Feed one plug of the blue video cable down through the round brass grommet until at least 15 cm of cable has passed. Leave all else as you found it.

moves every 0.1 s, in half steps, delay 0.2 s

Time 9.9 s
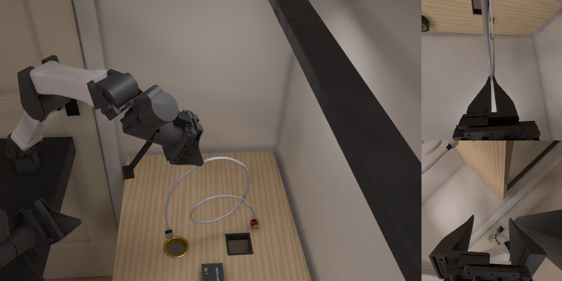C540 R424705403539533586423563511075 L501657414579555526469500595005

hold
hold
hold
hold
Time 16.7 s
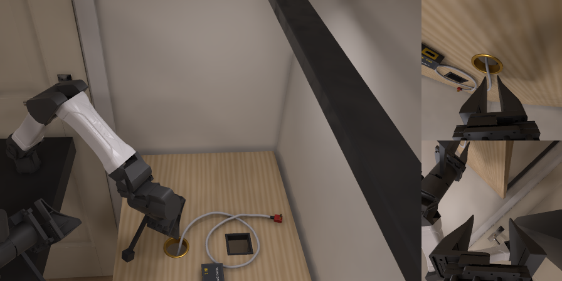C540 R424705403539533586423563511075 L483725417547582534419524554024

L438460570510538513505
L436470574510538513500
L439474573509538510505
L441474573509538510500
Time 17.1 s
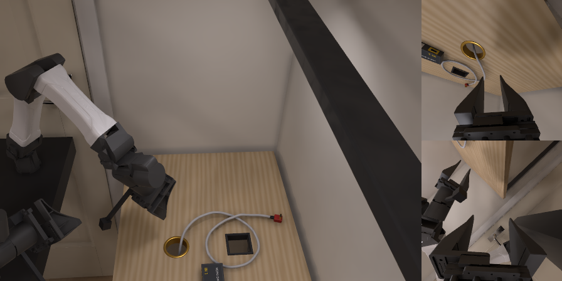C540 R424705403539533586423563511075 L473714426549583527433516572034

L445474575509536510504
L449474574509536510500
L451478569508534507500
L459482555506528507500
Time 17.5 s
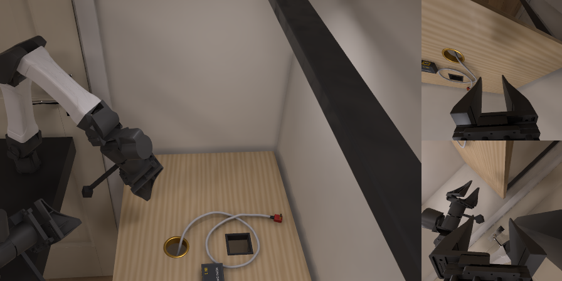C540 R424705403539533586423563511075 L462709440548585521451506587043

L470488538503518503500
L484494519501510503500
L490498509
hold
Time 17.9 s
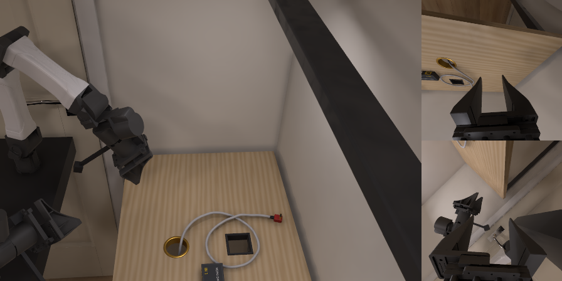C540 R424705403539533586423563511075 L455706450548586516467501594043

hold
hold
hold
hold
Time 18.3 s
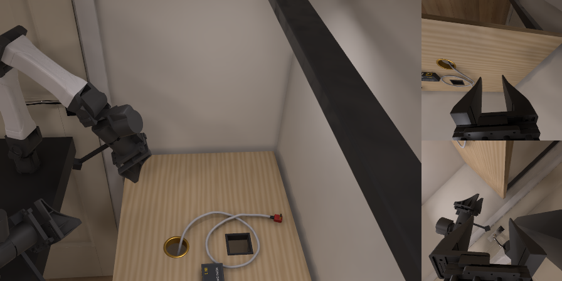C540 R424705403539533586423563511075 L455706451548587516468500595043

hold
hold
hold
hold
